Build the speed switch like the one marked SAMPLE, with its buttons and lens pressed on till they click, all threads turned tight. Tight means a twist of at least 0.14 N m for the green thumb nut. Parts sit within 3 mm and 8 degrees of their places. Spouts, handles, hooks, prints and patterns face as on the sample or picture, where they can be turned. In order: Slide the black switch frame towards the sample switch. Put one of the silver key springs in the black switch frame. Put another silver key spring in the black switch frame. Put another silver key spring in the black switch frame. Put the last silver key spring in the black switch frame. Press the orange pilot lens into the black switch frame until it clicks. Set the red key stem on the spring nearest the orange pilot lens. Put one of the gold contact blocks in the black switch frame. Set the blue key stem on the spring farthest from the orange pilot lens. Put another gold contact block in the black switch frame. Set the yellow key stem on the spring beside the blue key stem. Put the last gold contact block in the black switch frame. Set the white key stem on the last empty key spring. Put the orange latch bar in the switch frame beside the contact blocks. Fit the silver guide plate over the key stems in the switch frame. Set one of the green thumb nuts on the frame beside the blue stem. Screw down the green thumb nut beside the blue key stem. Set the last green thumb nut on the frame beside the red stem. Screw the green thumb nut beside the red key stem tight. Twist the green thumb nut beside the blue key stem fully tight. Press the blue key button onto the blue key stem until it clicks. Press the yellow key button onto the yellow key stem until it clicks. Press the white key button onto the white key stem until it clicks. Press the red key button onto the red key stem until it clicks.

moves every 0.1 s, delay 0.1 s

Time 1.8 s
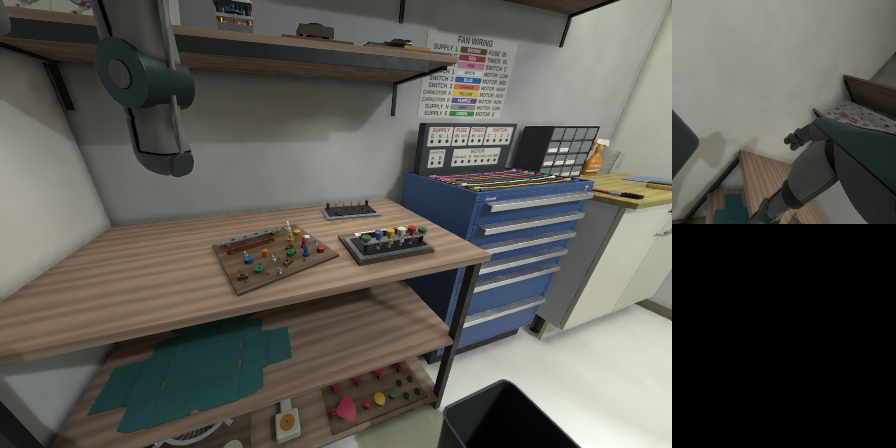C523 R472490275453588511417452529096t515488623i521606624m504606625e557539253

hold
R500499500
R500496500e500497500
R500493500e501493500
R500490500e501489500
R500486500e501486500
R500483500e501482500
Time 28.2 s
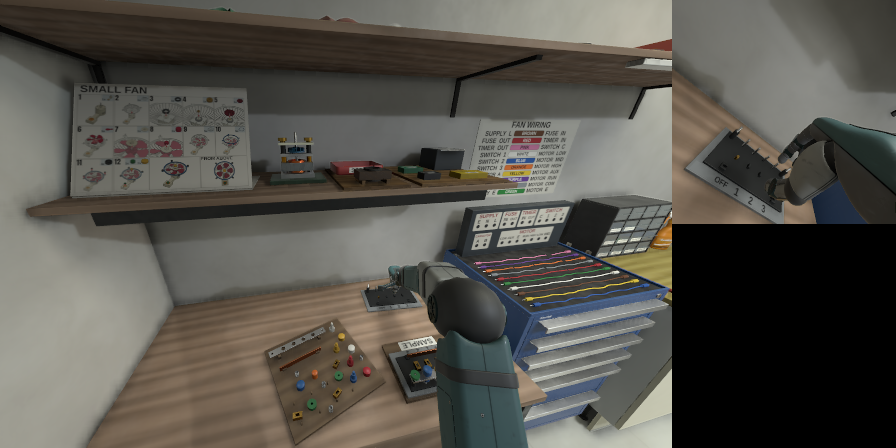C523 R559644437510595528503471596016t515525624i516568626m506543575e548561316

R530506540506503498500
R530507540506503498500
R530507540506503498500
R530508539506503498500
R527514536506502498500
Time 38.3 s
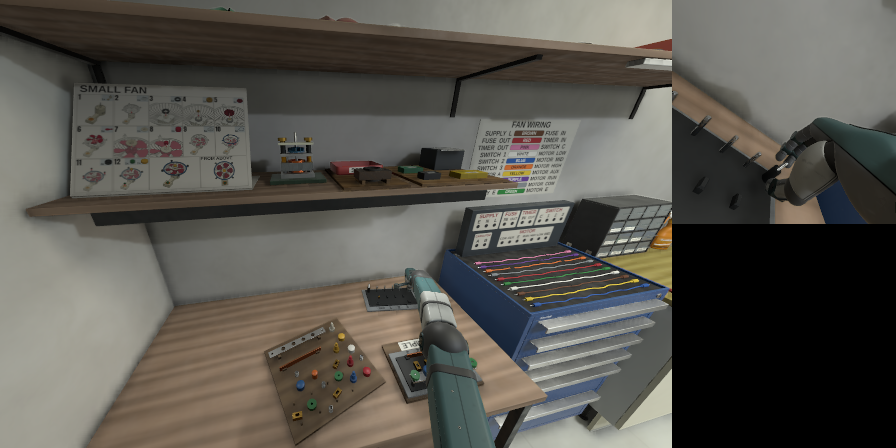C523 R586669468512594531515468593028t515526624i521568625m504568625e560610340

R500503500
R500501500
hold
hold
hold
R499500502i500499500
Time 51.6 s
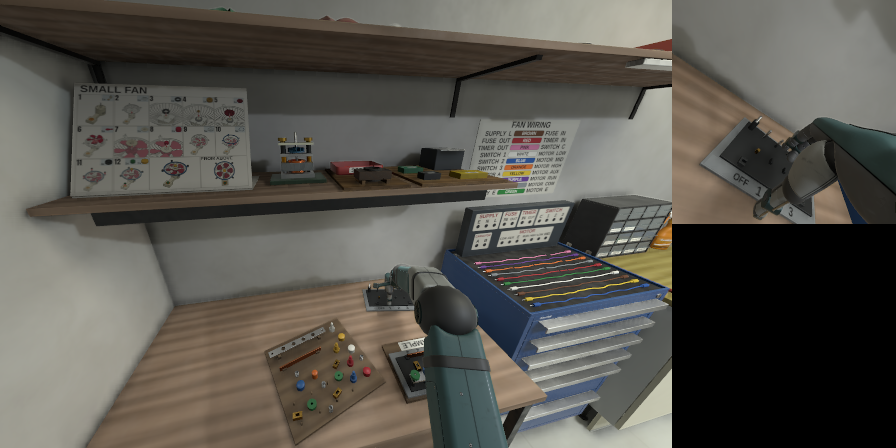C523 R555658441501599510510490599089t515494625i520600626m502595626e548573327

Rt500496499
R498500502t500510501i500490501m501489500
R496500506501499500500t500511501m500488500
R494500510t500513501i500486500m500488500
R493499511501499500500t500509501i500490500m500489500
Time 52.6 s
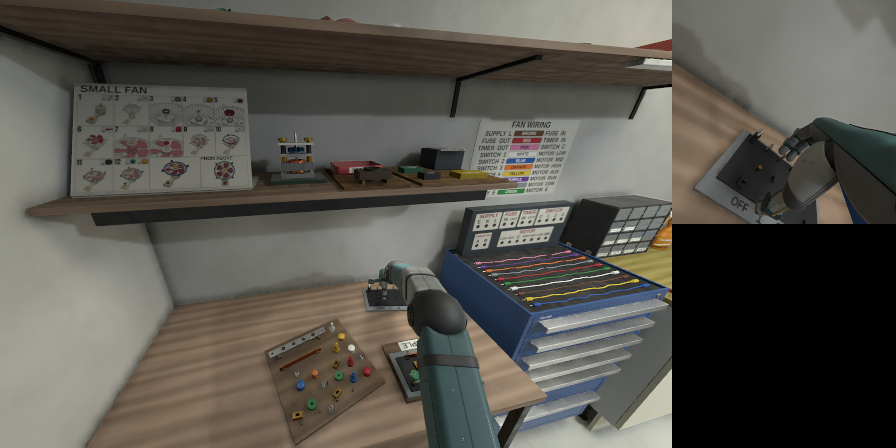C523 R550658449501599512507488599061t515504625i521579626m504580626e546578331

R492499511501499500500t500510500i500494500m500494500
R492499511501499500500t500511500i500495500m500495500
R492499511502499500500t500512500
R493499511502499500500t500512500
R493499512501499500500t500506499i500495499m500497499
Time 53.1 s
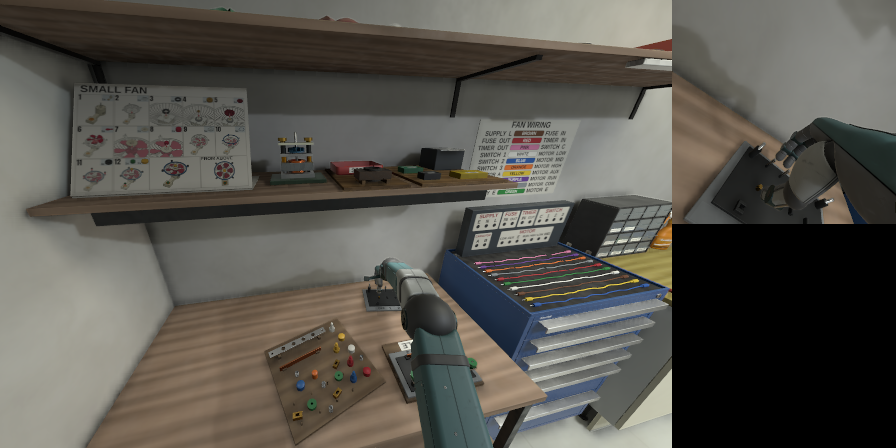C523 R546658455500599515505485599035t515518625i521568626m504568626e544584334

R493500512501499500500t500502500i500499500m500500499
R493500512502499500500t500507499i500495499m500498499
R493500511t501518496i499490497m500495499
R492501511501498500500t500502500i500500499m500500501
R492503511i500505501m500502501
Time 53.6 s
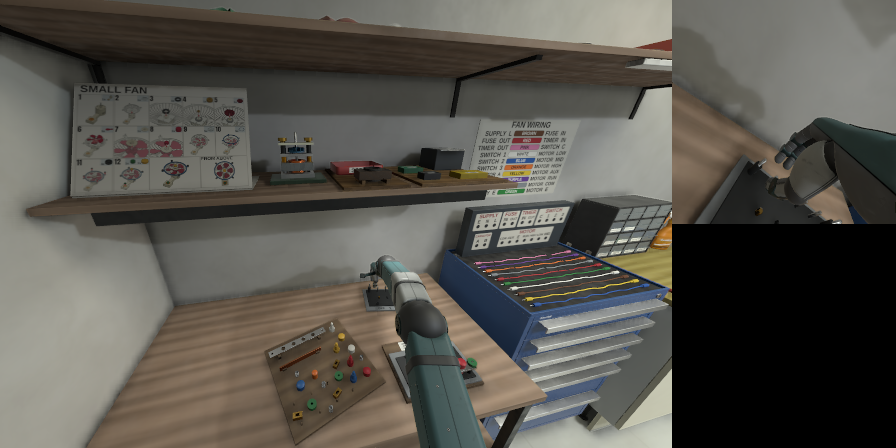C523 R542657461500599517503483599018t515530623i521562624m504565624e543592338

R493506510501499500500
R494512510502499500500m500502500
R495521509
R496528507
R497527504
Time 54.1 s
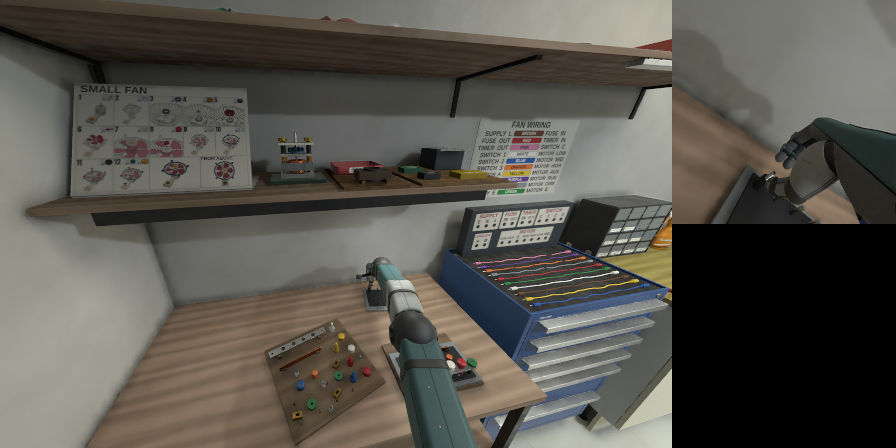C523 R539663467500598519501481598024t515527624i521566625m504567625e542603341

R499520501
R500511500
R500504500
hold
R500500500
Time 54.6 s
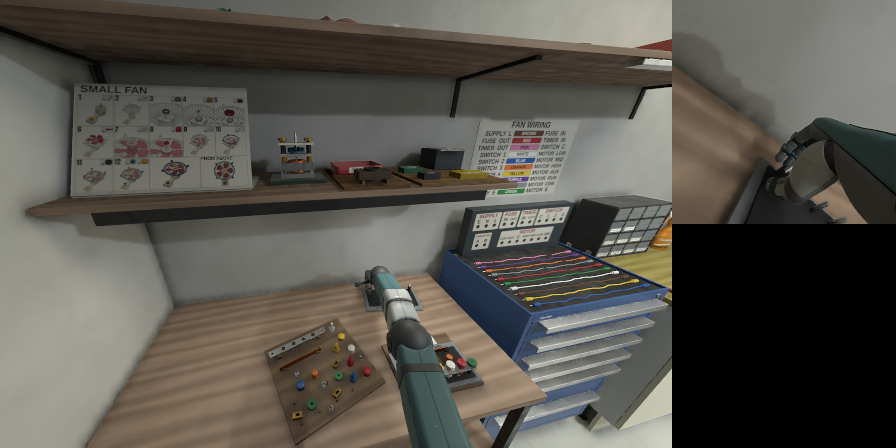C523 R538672468500598519501481598024t515527624i521566625m504567625e541610343

hold
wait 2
R502500498t500503500i500499500m500499500
R503501496t501511498i500493499m500497499
R502501496t502522493i500486495m500493497
Rt503532487i499479492m501488496
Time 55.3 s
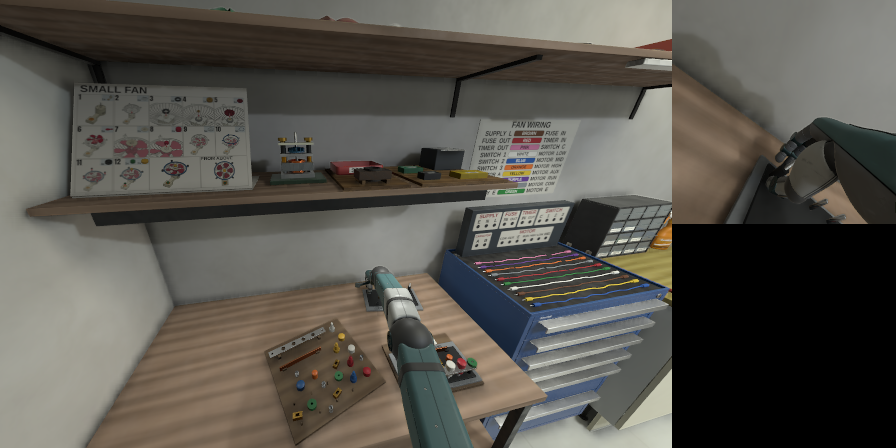C523 R539672467500598519501481598020t516531624i521565625m504566625e542608342

R500499500t504531485i499481492m501489496
hold
R501498498t504529485i499481492m500493497
R501498495
R501498493t504528486i498480491m500491497
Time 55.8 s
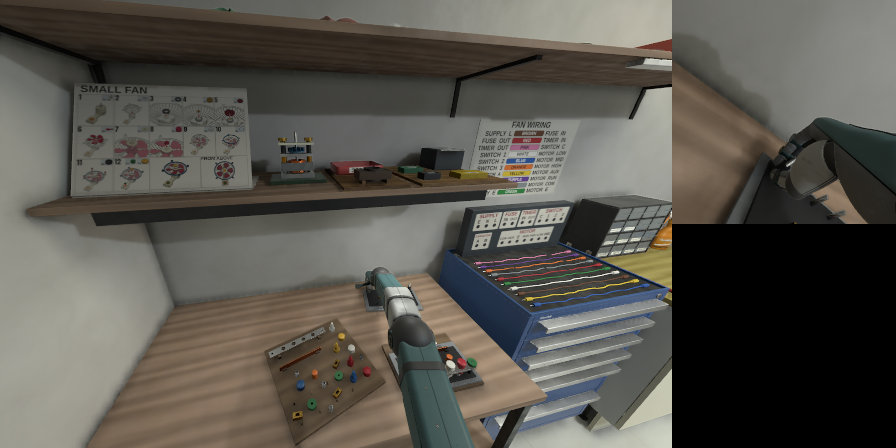C523 R539673466500598519501481598004t516539622i521558624m505559623e542606342

R501498491t503524488i498480491
R502499492t501517492i499481492m501487495
Rt499512495i501482493m502488496
Rt498507497i498488495m502488496
Rt498505498i498490496m501488496
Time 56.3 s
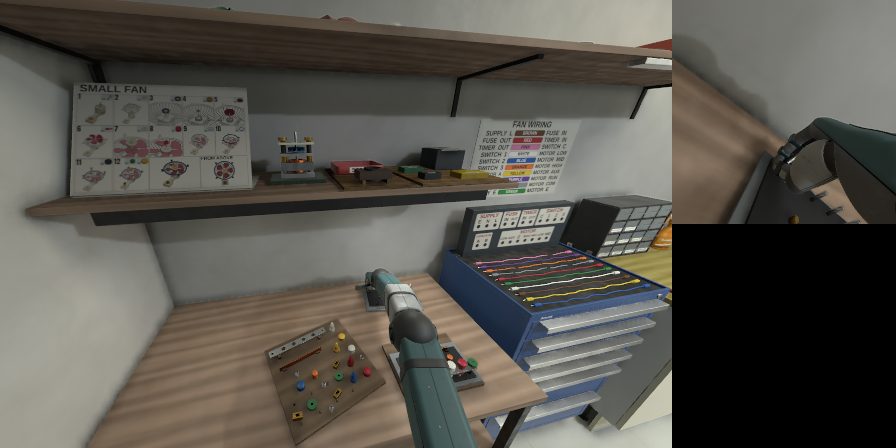C523 R539672464500598520501480598000t519549619i522557624m503565626e542601340

Rt498502499i498493498m501491497
Rt500501500i500497499m500496499
Rt501499500i501501500m501500500
Rt501497500i501503500m500502500
Rt500495500i500504499m501503499
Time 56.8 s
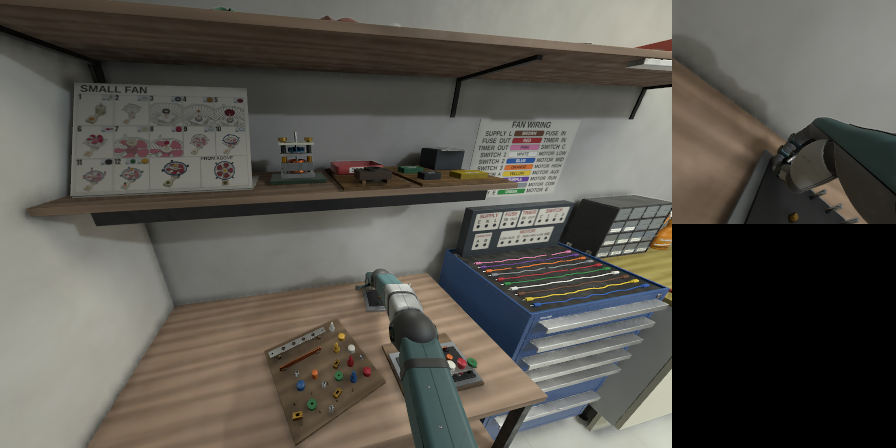C523 R539672463500598519501481598001t519548619i523560625m503569628e542600340

Rt498486503i499508500m501503498
R502500500t497484504i498509500m501501497
Rt497485504i498510501
Ri497510501m501498498
R501499503500500500500t499495501m501497499
